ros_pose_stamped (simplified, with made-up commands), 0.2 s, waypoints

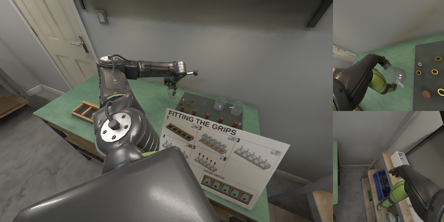R 506 -189 505, 0 0 -100, 100 0 0, 96, tips 15 -12 123, 21 106 124, 4 106 125, -13 107 122, -28 104 102. L 348 646 138, -7 2 -100, -19 -98 -1, 55, tips 15 -11 124, 24 -81 125, 7 -81 125, -11 -42 56, -22 -42 51. Base. Head 66 46. Camera 55 76 614, 28 63 -72, 91 -41 0
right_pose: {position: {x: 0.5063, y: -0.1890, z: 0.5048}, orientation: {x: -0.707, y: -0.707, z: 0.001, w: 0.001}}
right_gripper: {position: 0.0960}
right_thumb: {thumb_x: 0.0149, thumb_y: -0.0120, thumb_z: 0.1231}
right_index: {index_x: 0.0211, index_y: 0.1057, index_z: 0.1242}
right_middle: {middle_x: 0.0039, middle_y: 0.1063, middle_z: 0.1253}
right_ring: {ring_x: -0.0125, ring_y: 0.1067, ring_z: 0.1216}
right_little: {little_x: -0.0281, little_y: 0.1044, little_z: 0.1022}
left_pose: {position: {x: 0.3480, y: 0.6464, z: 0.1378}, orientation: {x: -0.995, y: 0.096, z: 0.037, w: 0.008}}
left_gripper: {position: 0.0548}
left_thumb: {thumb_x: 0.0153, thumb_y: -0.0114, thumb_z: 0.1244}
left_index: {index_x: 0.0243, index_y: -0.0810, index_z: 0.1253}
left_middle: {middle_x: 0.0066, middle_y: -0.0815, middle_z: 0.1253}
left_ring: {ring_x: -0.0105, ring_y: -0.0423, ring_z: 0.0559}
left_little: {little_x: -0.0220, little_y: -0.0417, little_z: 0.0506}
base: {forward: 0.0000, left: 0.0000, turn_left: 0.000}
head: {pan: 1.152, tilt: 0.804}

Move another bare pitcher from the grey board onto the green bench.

right_pose: {position: {x: 0.5062, y: -0.1890, z: 0.5049}, orientation: {x: -0.707, y: -0.707, z: 0.001, w: 0.000}}
left_pose: {position: {x: 0.3300, y: 0.6895, z: 0.1275}, orientation: {x: -0.984, y: 0.134, z: 0.112, w: 0.020}}
left_gripper: {position: 0.0401}
left_thumb: {thumb_x: 0.0174, thumb_y: -0.0471, thumb_z: 0.1166}
left_index: {index_x: 0.0225, index_y: -0.0628, index_z: 0.1224}
left_middle: {middle_x: 0.0060, middle_y: -0.0619, middle_z: 0.1203}
left_ring: {ring_x: -0.0108, ring_y: -0.0425, ring_z: 0.0556}
left_little: {little_x: -0.0216, little_y: -0.0417, little_z: 0.0505}
base: {forward: 0.0001, left: 0.0001, turn_left: 0.000}
head: {pan: 1.150, tilt: 0.803}
